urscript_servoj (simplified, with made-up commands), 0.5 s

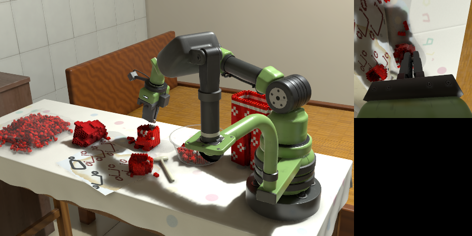R joints 17 74 41 -9 57 -37, 479 -132 92, 29 0 -96, 1 -100 0, 7. Camera -282 926 614, 49 -79 -38, -86 -51 -4
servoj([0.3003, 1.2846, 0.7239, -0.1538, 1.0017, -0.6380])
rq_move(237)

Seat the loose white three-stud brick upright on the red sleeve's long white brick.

servoj([0.3042, 1.3016, 0.7565, -0.1272, 0.9454, -0.6437])
rq_move(255)
